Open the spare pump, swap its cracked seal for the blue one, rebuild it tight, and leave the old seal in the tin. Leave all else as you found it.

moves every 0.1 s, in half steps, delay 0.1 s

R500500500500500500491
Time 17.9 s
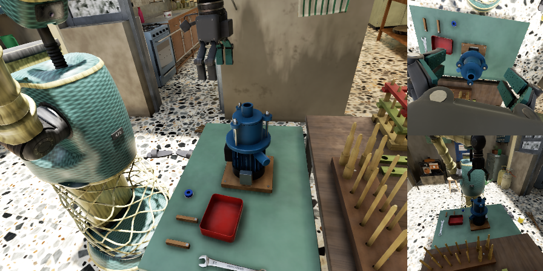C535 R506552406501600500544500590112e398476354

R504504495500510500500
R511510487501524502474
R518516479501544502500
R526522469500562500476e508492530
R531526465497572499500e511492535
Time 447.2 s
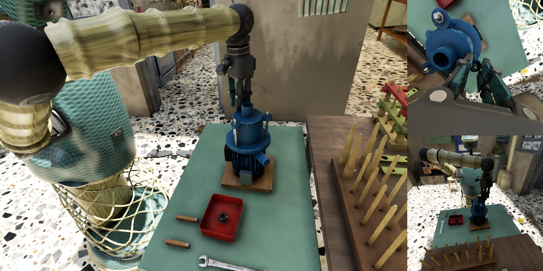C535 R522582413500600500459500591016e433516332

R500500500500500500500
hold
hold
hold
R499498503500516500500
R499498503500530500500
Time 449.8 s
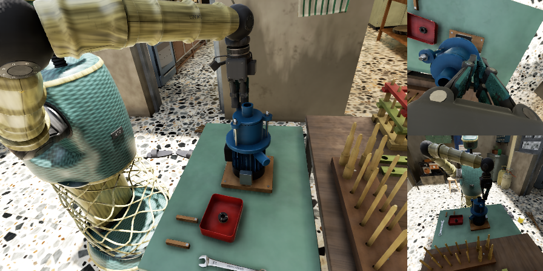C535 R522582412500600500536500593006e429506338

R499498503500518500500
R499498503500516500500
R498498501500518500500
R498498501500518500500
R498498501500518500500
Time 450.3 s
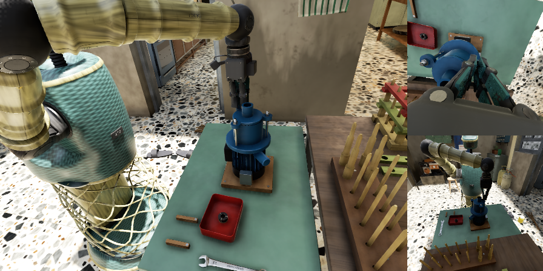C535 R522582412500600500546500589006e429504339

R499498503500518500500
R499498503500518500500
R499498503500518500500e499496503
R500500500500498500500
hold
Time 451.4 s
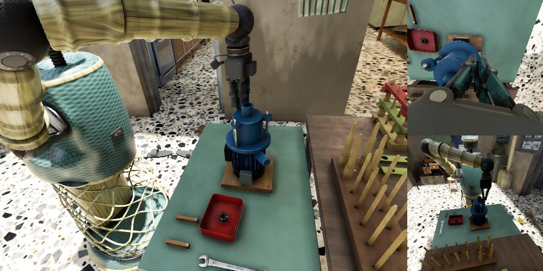C535 R522582412500600500551500586018e429504339

hold
hold
hold
hold
hold
R499476503
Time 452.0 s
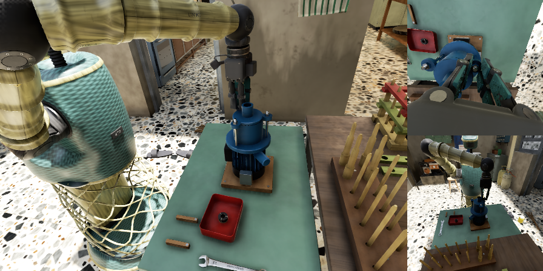C535 R522582412500600500552500586020e428504339

R498450501
R496432500500498500500
R491432496500494500515e482482501
R476442490500482500500e475490484
R456452483500470500528e464494468
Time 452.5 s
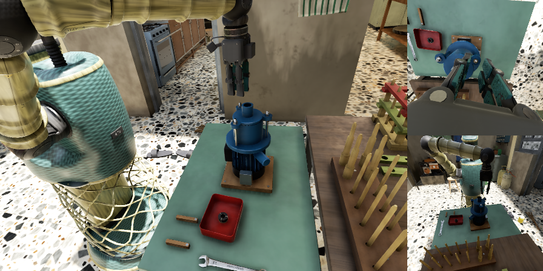C535 R519566412500600500546500589035e423499339

R438464475501460502500e456498454
R427470472501452502527e453504444
R424474471500448500500e451508441
R423476472500448500526e450512443
R424476471499450503500e452514447
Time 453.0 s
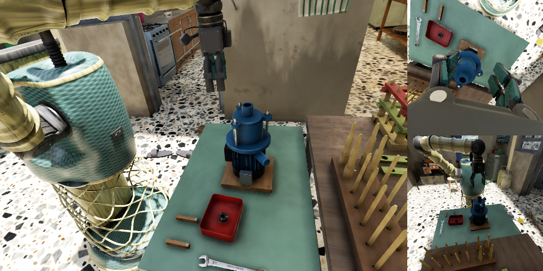C535 R500558404501600500504500600085e410500325

R433478474499454503515e455516452
R447482479501464502500e466512464
R461488487501474502500e476510474
R481494495
R496498500498496501500
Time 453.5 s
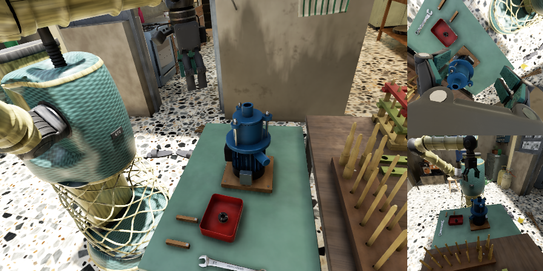C535 R488554399500600500475500597100e401503316

hold
hold
R500500500
hold
hold
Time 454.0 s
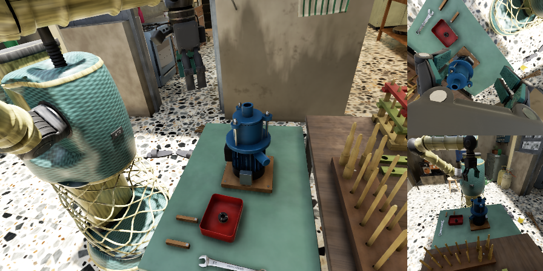C535 R488554399500600500475500597100e401503316

hold
hold
hold
hold
hold
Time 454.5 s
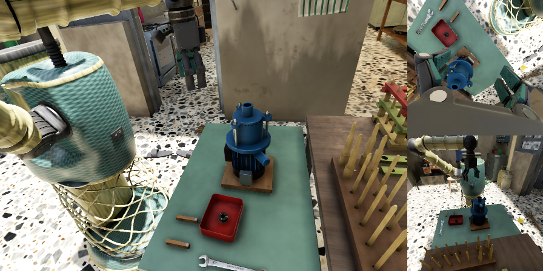C535 R488554399500600500475500597100e401503316

hold
hold
hold
hold
hold
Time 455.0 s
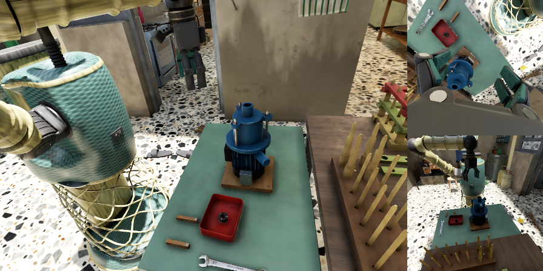C535 R488554399500600500475500597100e401503316

done
